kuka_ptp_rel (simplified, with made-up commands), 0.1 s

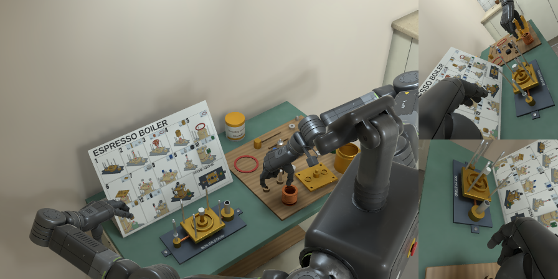R joints 68 84 -87 132 61 -41 21, 349 -263 114, 0 0 -100, 81 59 -1, 41, tips 15 9 124, 15 85 125, 6 43 74, -10 40 66, -21 39 60. L joints 77 22 -42 30 101 -99 -88, 596 193 209, -4 -28 -96, 10 95 -28, 96, tips 15 12 123, 21 -106 124, 4 -106 125, -13 -107 122, -28 -104 102. Torso joints 290. Base. Camera -147 727 1281, 45 -60 -66, -83 -56 -6

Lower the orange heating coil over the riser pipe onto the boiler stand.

R: PTP_REL {A1 -1.13, A2 1.88, A3 -0.74, A4 -1.82, A5 7.18, A6 2.30, A7 -11.36}
R: GRIP(40.7)
